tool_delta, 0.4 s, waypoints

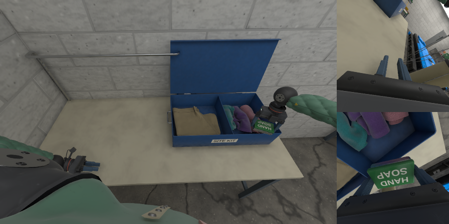R 528 657 456, -7 98 -16, 92 0 -39, 99. L -404 810 290, 94 33 4, 20 -47 -86, 26. Base. Head 20 49. Camera 860, 0 76 65, 100 0 0

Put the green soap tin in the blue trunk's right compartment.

R526439513493500458496 L500500500 B500500500
